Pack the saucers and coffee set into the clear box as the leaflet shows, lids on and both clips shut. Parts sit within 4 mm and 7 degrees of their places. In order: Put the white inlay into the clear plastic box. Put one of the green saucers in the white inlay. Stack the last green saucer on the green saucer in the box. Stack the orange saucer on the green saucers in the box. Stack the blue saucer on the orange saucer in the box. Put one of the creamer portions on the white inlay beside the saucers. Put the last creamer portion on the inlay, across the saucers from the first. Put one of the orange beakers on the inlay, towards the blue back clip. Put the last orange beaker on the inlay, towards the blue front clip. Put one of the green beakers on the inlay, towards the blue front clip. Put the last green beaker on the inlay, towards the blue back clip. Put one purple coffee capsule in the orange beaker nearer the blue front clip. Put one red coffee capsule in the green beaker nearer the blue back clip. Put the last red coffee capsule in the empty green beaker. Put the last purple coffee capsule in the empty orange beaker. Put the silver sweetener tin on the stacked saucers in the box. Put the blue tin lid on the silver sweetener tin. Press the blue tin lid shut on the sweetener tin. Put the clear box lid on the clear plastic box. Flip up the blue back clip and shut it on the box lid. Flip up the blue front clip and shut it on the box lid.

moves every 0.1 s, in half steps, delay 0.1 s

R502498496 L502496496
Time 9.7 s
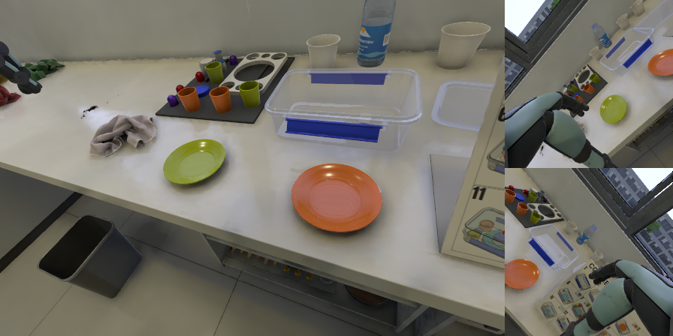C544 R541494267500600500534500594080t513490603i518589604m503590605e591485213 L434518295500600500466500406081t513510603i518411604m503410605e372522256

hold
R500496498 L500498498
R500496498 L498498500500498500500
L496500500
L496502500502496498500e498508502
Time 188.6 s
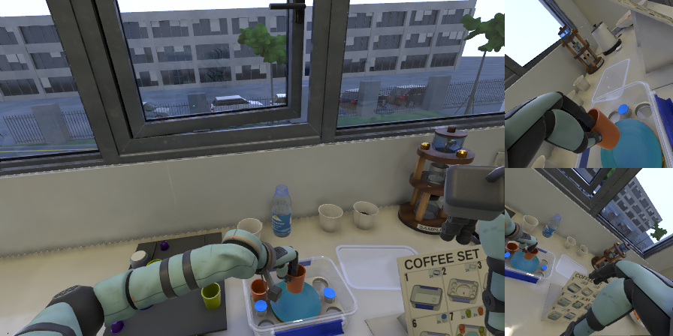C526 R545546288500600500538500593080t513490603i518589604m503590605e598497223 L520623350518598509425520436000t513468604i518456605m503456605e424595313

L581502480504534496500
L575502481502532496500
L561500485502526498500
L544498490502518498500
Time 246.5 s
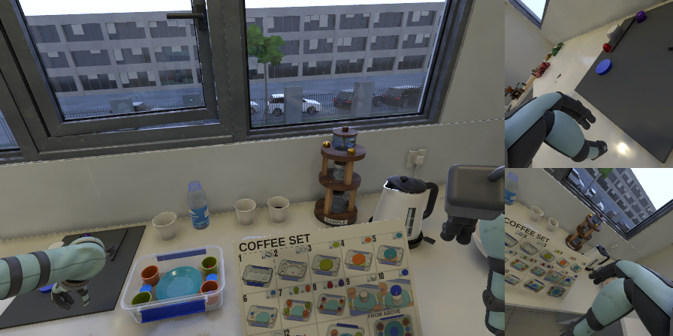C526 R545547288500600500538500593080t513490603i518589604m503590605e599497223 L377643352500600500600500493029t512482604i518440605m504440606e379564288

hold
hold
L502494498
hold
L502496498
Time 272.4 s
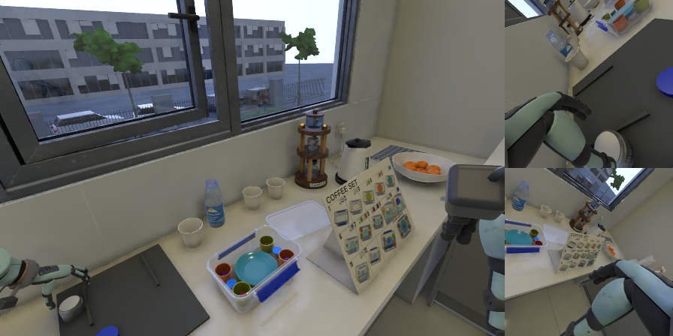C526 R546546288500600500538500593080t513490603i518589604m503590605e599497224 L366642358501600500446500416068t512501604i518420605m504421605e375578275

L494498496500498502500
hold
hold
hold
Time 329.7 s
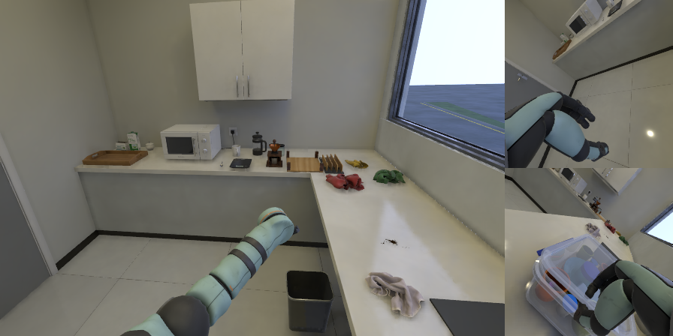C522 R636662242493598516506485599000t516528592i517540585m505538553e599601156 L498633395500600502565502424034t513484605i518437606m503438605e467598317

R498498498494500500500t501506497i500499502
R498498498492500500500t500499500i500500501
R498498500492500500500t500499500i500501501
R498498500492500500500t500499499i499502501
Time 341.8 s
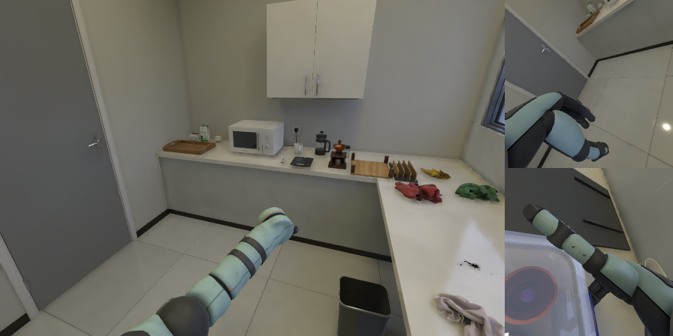C522 R680673250478597492592524532017t603505529i516534596m504535595e620599195 L498633395500600502565502424034t513484605i518437606m503438605e466598317

R504498496i500496497
R494504500i500498500m500501500
R486502505i500501502
R482496505i500503503
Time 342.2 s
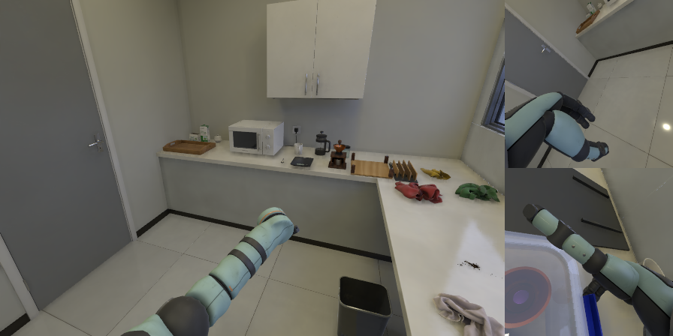C522 R680674250478597492592524532016t603504528i517531595m504536595e620600196 L498633395500600502565502424034t513484605i518437606m503438605e467598317

R488486503i500503502
R496476500
R502472496i500502501
R504470496i501502501
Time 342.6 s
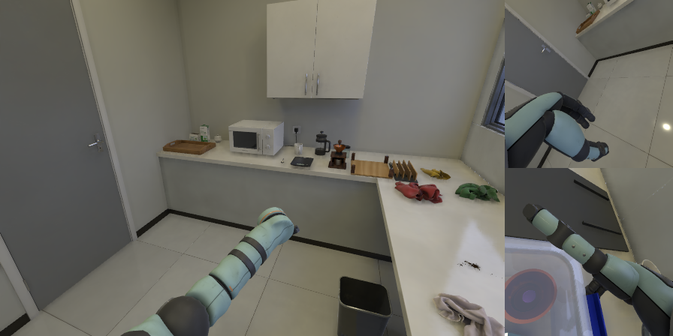C522 R679670251478597492592524532018t603504528i517535597m504536595e621598194 L498633395500600502565502424034t513484605i518437606m503438605e467598317

R502470496i501502501
R500470498i501501501
R494472500i500499500
R492476502i499496499
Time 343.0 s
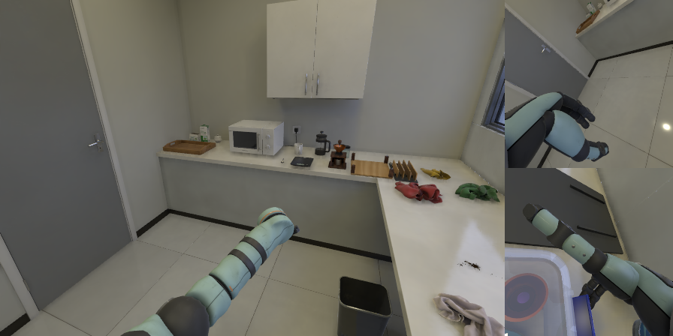C522 R680665250478597492592524532019t603504528i518537599m504536595e622595192 L498633395500600502565502424034t513484605i518437606m503438605e466598317

Ri499494497
R496494500i499493496
R496496498
Ri500499498
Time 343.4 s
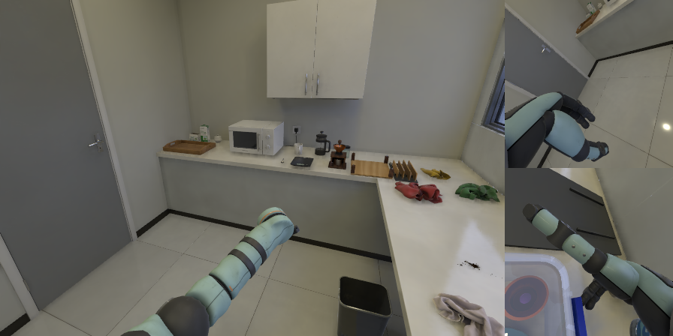C522 R679664251478597492592524532016t603504528i517531596m504536595e622594191 L498633395500600502565502424034t513484605i518437606m503438605e467598317

Ri500503500
R496490498t495492519i501519510m499521508
R496472498502502500500t479486545i501520511m499529510
R490458490502502498500t457487559i501516507
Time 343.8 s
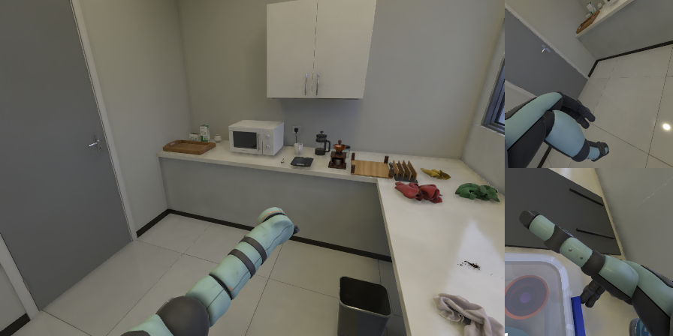C522 R679661251478597492592524531038t598498549i517545604m503552603e622593190 L498633395500600502565502424034t513484605i518437606m503438605e466598317

R471460473503502488500t434497554
R454472462507500480500t428510534
R454482464507500482500
R465488476503500488500t474511504
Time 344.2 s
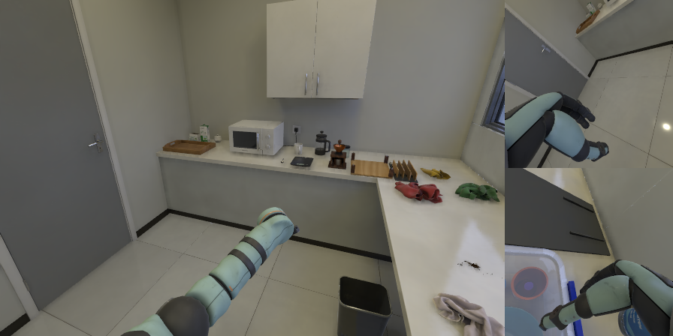C522 R672656244489599497594511532047t521498604i518552605m503565605e621585176 L498633395500600502565502424034t513484605i518437606m503438605e467598317

R481494489502500494500t492511500
Rt498511500
Rt499507500i500502500
Rt500502500i500513500
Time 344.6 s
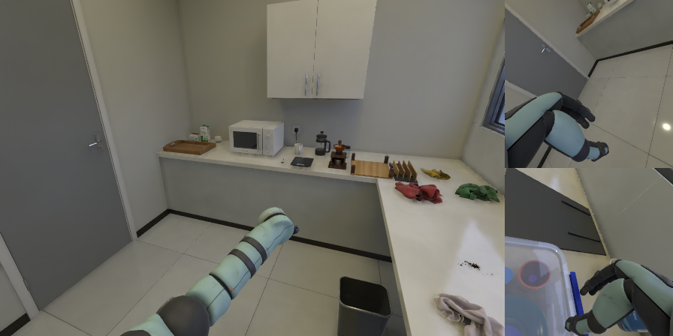C522 R670655243492600497594509532036t513510605i518552605m503565605e620585173 L498633395500600502565502424034t513484605i518437606m503438605e467598317

Rt500504500
hold
hold
hold
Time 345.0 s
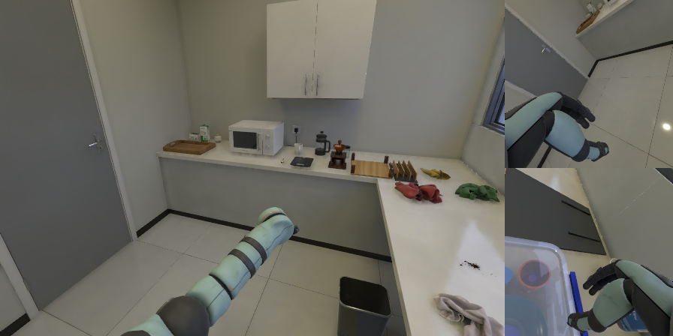C522 R670655243492600497594509532039t513513605i518565605m503565605e620585173 L498633395500600502565502424034t513484605i518437606m503438605e467598317

hold
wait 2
R498506500
R498518500500498500500
R498524500
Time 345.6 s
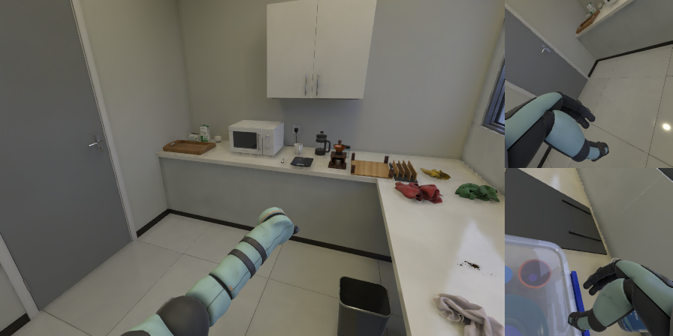C522 R671658243492600497594509532039t513514605i518565605m503565605e620586174 L498633395500600502565502424034t513484605i518437606m503438605e467598317

R498522500
R498510500
hold
Rt500501500
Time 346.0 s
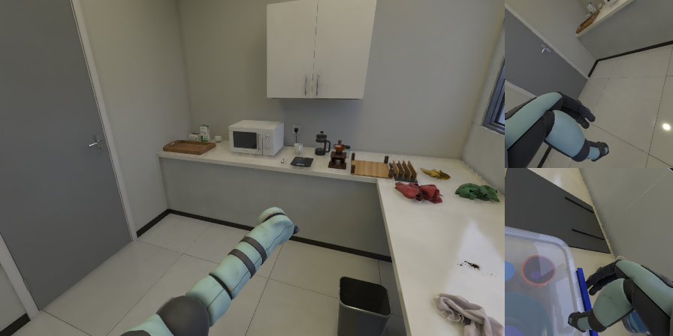C522 R671661243491600497594509533039t513514605i518565605m503565605e619589175 L498633395500600502565502424034t513484605i518437606m503438605e467598317

R498500498
Rt500504500i500498500m500497500
Rt500509500i500492500m500491500
Rt500512500i500488500m500488500
Rt500513500i500488500m500489500
Rt500507500i500502500m500494500
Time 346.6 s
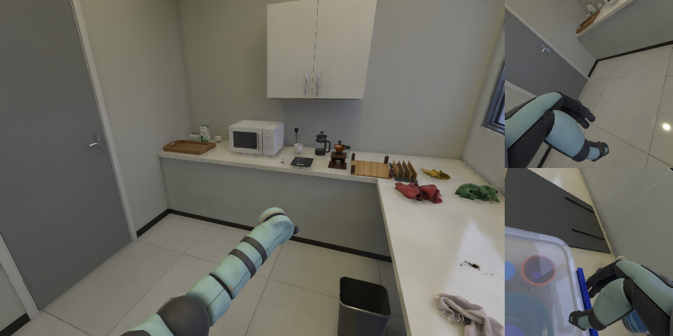C522 R671661243491600497594509533028t512517605i518560606m503555606e620589175 L498633395500600502565502424034t513484605i518437606m503438605e467598317

Rt501507498i500495498m500499499
Rt502519495i500486496m501497498
Rt503531488i499477492m501493496
Rt505539482i499472489m501490495
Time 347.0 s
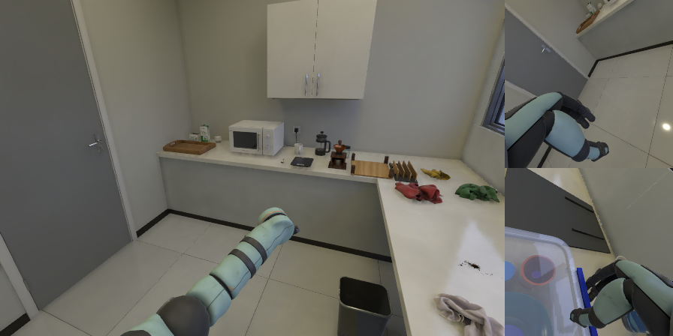C522 R671661243491600497594509533022t513520605i518559606m504550604e620589175 L498633395500600502565502424034t513484605i518437606m503438605e467598317

Rm500492496
Rt500533483i500474488m500492496
Rt497530485i501474488
Rt496529485
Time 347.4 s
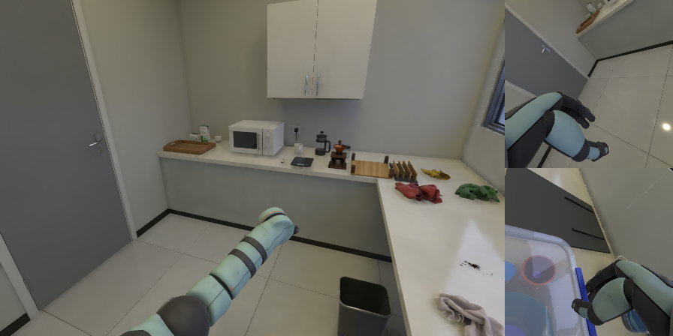C522 R671661243492600497594509532009t519528603i517554605m504546602e619589175 L498633395500600502565502424034t513484605i518437606m503438605e467598317

hold
Rt495528486i500475489m500493497
Rt494526487i501477490
Rt493525488i500478490m500494497
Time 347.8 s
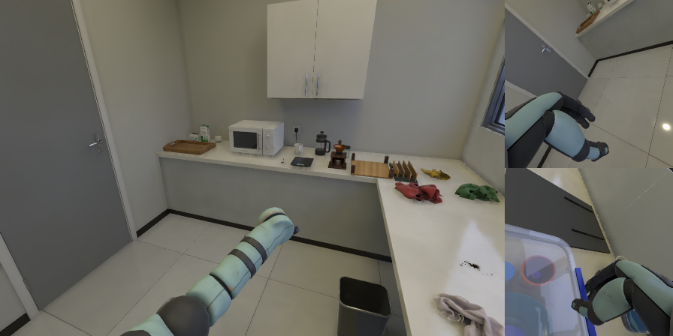C522 R671661243492600497594509532009t519528603i517554605m503545603e619589175 L498633395500600502565502424034t513484605i518437606m503438605e467598317

Rt492523490i500480493m501495498
Rt491521491i500482493m501496498
Rt489518492i499484494m500499499
Rt488515494
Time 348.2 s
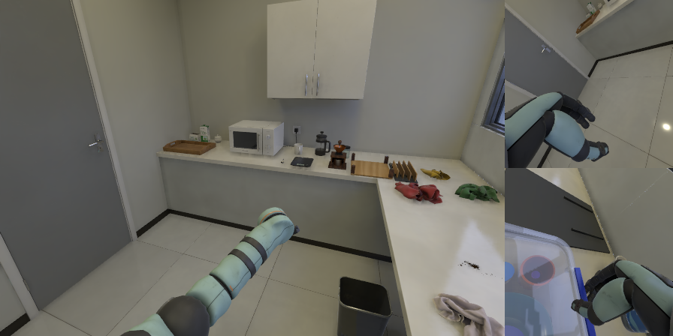C522 R671661243492600497594509532010t518527603i517554605m504546603e619589175 L498633395500600502565502424034t513484605i518437606m503438605e467598317

Rm500498499
Rt489520492i499481493m501497499
Rt490524490i499480492m501496499
R498496498500500500500t490525489i499479492m500496498
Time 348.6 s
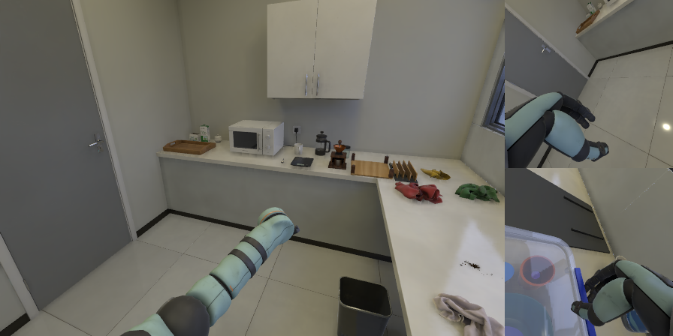C522 R671661243492600497594509532011t517526604i517554605m504546603e619589175 L498633395500600502565502424034t513484605i518437606m503438605e467598317

Rt489525489
Rt489524489i500479491m500495497
Ri501479491m501494497
hold
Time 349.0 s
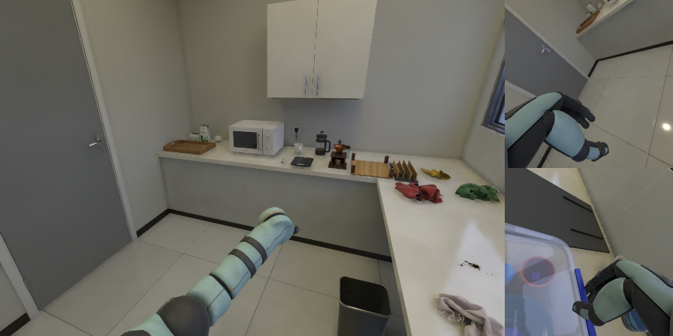C522 R671660243491600497595509531010t516527603i515554605m504546603e619589174 L498633395500600502565502424034t513484605i518437606m503438605e467598317

R498496498500500500500t489523489
Rm500494496
Rm500493496
hold
Rt495517493i503482493m500494497
Rt497506498i501494498m500498499
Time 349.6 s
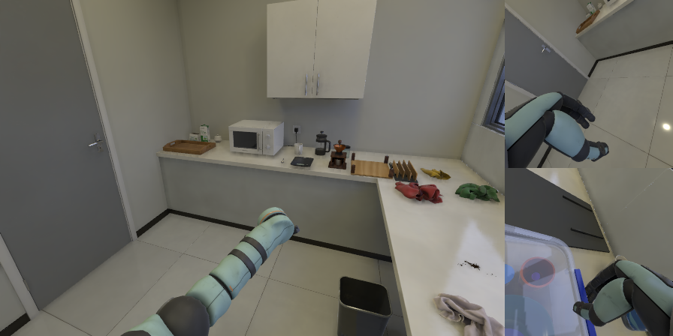C522 R671660243491600497595510530010t515527603i514553605m504547603e619589175 L498633395500600502565502424034t513484605i518437606m503438605e467598317

Rt500499500i499500500m500501500
Rt499499500i499501500m500503501
Rt498499500i499502500m500503501
Rt498498500i499502500m500503500
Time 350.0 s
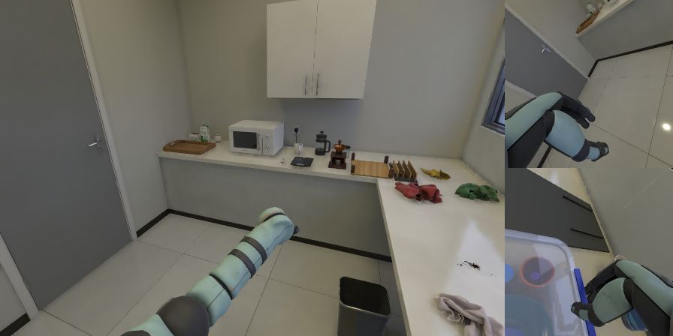C522 R671660243491600497595509531015t517525604i514556605m503548604e619589175 L498633395500600502565502424034t513484605i518437606m503438605e467598317

Rt498496500i499504500m500507500
Rt497495500i501504500m500509501
Rt496495501i502502500
Ri502500500m500505501
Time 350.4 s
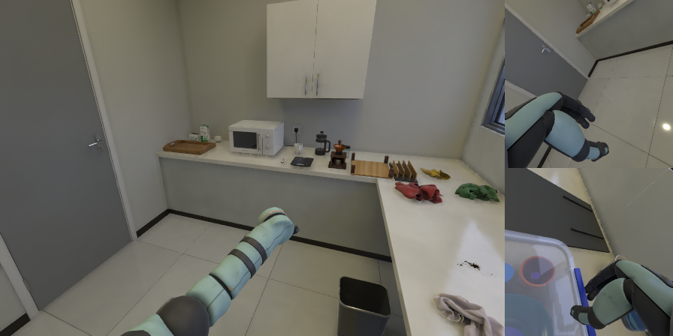C522 R671660243491600497595509531025t514520604i515560605m503556604e619589175 L498633395500600502565502424034t513484605i518437606m503438605e467598317

R498494500t499499501i503499500
R498480498500496498500t500501500
R496464496500494498500
R496456496
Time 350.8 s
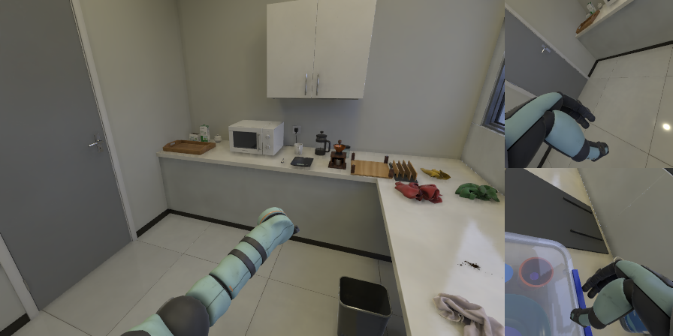C522 R671657243492600497594508533027t513519605i518559605m503559605e620586173 L498633395500600502565502424034t513484605i518437606m503438605e467598317

R498458498
R498474498
hold
R498496500
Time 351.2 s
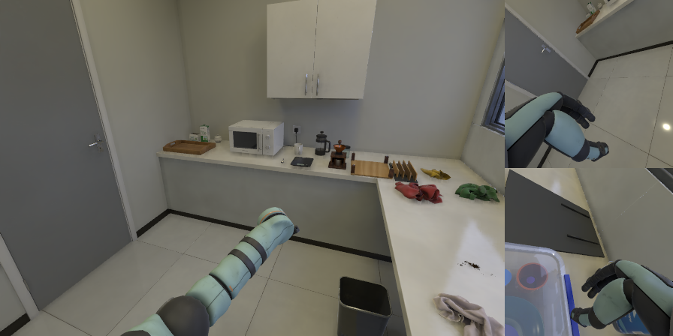C522 R671652243492600497594509533027t513519604i518559605m503559605e620582172 L498633395500600502565502424034t513484605i518437606m503438605e467598317

hold
Rt507492500i500494500m500494500
Rt514478500i500484496m501484494
Rt514475499i500482494m501483493
